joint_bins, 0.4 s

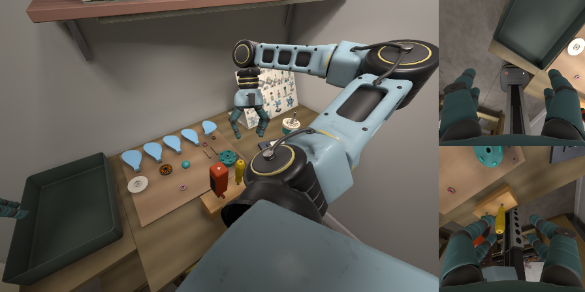R joints 56 125 -61 110 123 -101 138, 206 -489 1044, -25 32 -91, -85 -53 4, 54, tips 18 -35 131, 19 36 131, -19 35 131, -19 -35 131. L joints 106 18 -92 76 -76 96 -31, 509 46 1079, 0 0 -100, 0 -100 0, 112, tips 19 66 131, 19 -66 131, -19 -66 131, -19 66 131. Torso joints 700. Base. Head -62 45. Camera 91 -74 1402, 33 -62 -71, -88 -47 0

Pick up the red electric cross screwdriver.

93 89 192 174 145 120 149 114 128 126 128 128 130 128 128 131 128 128 126 128 128 128 128 128 128 128 128 255 128 128 128 128 128 128 128 128 128 128 128 128 127 128 128 128 128 128
